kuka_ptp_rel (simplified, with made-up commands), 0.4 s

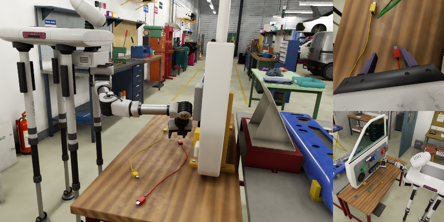R joints 65 82 -83 70 -63 103 -101, 735 -189 52, -22 57 -79, 93 36 0, 65. Torso joints 500. Base. Camera 911 -1401 546, -18 94 -28, 98 20 4

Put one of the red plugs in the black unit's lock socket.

PTP_REL {A1 -0.57, A2 -1.40, A3 -0.89, A4 -0.86, A5 -1.50, A6 -1.60, A7 -0.94}
